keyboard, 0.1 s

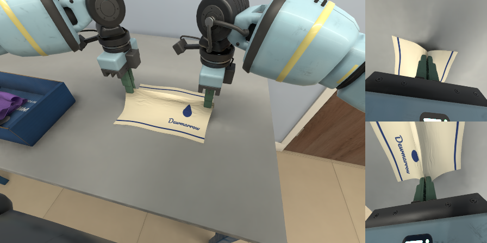R 69 311 330, 0 100 0, 25 0 97, 2. L -152 311 389, 2 100 0, 24 0 97, 2. Base. Head 14 50. Camera 371, 0 77 64, 100 0 0

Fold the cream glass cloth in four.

R> r8 x2 L> r8 x1
